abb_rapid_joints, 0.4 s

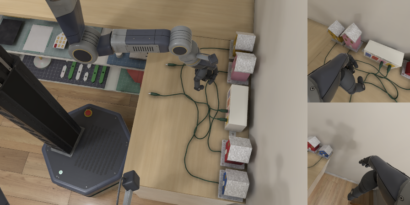R joints 43 50 -41 100 32 -98 14, 541 -270 332, 0 0 -100, 100 0 0, 96, tips 15 -12 123, 21 106 124, 4 106 125, -13 107 122, -28 104 102. L joints -22 14 35 85 -7 -68 57, 530 235 78, 21 -49 -85, -49 -80 34, 17, tips 17 -24 106, 17 -70 108, 6 -43 74, -10 -41 65, -21 -39 59. Torso joints 728. Base. Camera 521 -224 971, -15 36 -92, 94 33 -3
T_ROB_R: MoveAbsJ [42.7,50.1,-41.0,100.5,32.0,-97.7,14.5], vmax, fine, tool0;
T_ROB_R: g_MoveTo 96.0;
T_ROB_R: Set_thumb [14.9,-12.0,123.1];
T_ROB_R: Set_index [21.1,105.6,124.2];
T_ROB_R: Set_middle [3.9,106.3,125.3];
T_ROB_R: Set_ring [-12.6,106.7,121.6];
T_ROB_R: Set_little [-28.2,104.4,102.2];
T_ROB_L: MoveAbsJ [-21.5,14.4,35.1,84.6,-7.1,-68.5,57.4], vmax, fine, tool0;
T_ROB_L: g_MoveTo 17.0;
T_ROB_L: Set_thumb [16.7,-24.5,106.5];
T_ROB_L: Set_index [16.9,-69.6,108.0];
T_ROB_L: Set_middle [6.0,-43.4,74.3];
T_ROB_L: Set_ring [-9.7,-40.7,65.1];
T_ROB_L: Set_little [-21.2,-38.8,59.1];
Set_torso [728.4];
Set_base [0.0,0.0,0.0];

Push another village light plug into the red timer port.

T_ROB_R: MoveAbsJ [42.6,50.1,-41.1,100.4,32.0,-97.7,14.5], vmax, fine, tool0;
T_ROB_L: MoveAbsJ [-7.1,10.8,36.5,87.1,18.3,-75.1,0.2], vmax, fine, tool0;
T_ROB_L: g_MoveTo 17.1;
T_ROB_L: Set_thumb [17.0,-23.9,106.8];
T_ROB_L: Set_index [16.5,-69.4,107.9];
T_ROB_L: Set_middle [5.7,-43.7,74.1];
T_ROB_L: Set_ring [-9.7,-39.8,66.3];
T_ROB_L: Set_little [-20.6,-38.9,58.8];
Set_base [-0.3,0.0,0.0];
